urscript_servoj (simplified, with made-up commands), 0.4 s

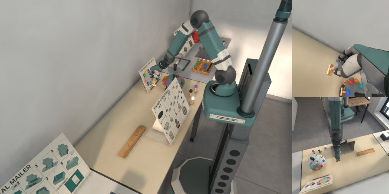R joints 30 34 121 -11 1, 518 -245 247, 0 1 -100, 86 -50 0, 20, tips 15 27 124, 23 62 125, 6 62 125. Torso joints 796. Base. Camera 232 1128 1139, 20 -77 -61, -97 -26 1
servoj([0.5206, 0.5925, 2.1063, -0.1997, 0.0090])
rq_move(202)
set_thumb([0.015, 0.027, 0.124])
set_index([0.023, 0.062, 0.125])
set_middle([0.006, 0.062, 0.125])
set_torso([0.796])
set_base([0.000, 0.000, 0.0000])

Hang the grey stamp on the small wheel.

servoj([0.7343, 0.6951, 1.8993, -0.0975, 0.0011])
rq_move(241)
set_thumb([0.015, 0.036, 0.122])
set_index([0.023, 0.059, 0.124])
set_middle([0.006, 0.056, 0.123])
set_base([0.000, 0.000, 0.0002])
